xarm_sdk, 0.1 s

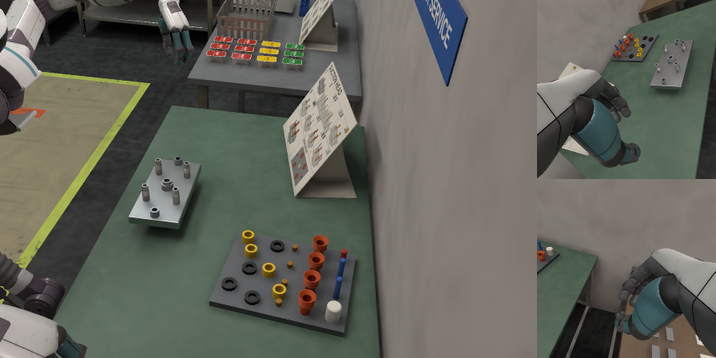R 602 -595 386, 1 28 -96, 99 -13 -2, 25, tips 22 36 153, 33 81 154, 9 81 154. L 452 578 303, 0 0 -100, -71 71 0, 50, tips 21 -23 153, 30 -93 155, 6 -94 154. Base. Camera 888 -951 981, -6 81 -59, 99 12 6
right.set_servo_cartesian([602.2, -594.5, 386.4, -178.5, -15.9, 82.2])
right.set_gripper_position(176)
right.move_thumb(21.8, 35.7, 153.2)
right.move_index(33.3, 80.6, 154.2)
right.move_middle(8.6, 80.8, 154.4)
left.set_servo_cartesian([451.9, 578.4, 302.8, -180.0, 0.1, -135.1])
left.set_gripper_position(356)
left.move_thumb(21.3, -23.0, 153.2)
left.move_index(29.7, -92.8, 154.6)
left.move_middle(6.0, -93.6, 154.3)
base.move(0.0, 0.0, 0.0)

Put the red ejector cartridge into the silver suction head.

right.set_servo_cartesian([611.0, -592.2, 369.8, -177.5, -19.3, 81.4])
right.set_gripper_position(181)
right.move_thumb(21.8, 34.8, 153.3)
right.move_index(33.3, 80.7, 154.2)
right.move_middle(8.6, 80.9, 154.4)
left.set_servo_cartesian([452.4, 578.3, 303.0, -180.0, 0.2, -135.1])
left.set_gripper_position(352)
left.move_thumb(21.3, -23.1, 153.2)
left.move_index(29.7, -92.8, 154.7)
base.move(-0.2, 0.0, 0.0)
